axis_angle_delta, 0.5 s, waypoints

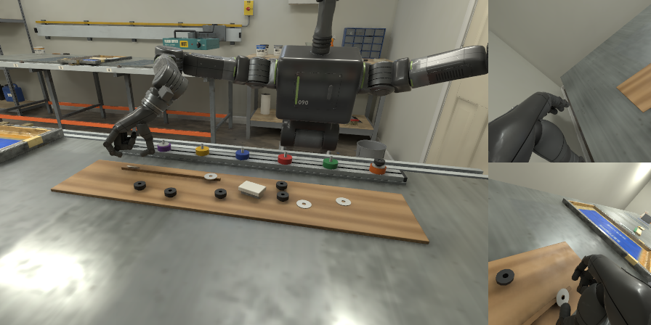R 593 -466 33, 19 2 -98, 50 -87 8, 26, tips 17 18 107, 16 75 107, 6 43 74, -10 40 66, -22 39 60. L 503 382 333, 0 0 -100, -100 0 0, 96, tips 15 12 123, 21 -106 124, 4 -106 125, -13 -107 122, -28 -104 102. Base. Camera 1186 -51 337, -89 -17 -42, -20 98 2

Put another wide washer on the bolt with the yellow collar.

right position: -0.2 -0.1 -2.2; rotation: 0.13 -0.99 0.00 17.0; gripper: 2.6; thumb: 0.0 0.0 0.0; index: 0.0 0.0 0.0; middle: 0.0 0.0 0.0; ring: 0.0 0.0 0.0; little: 0.0 0.0 0.0
left position: 0.0 0.0 0.0
base: 0.0 0.0 0.0
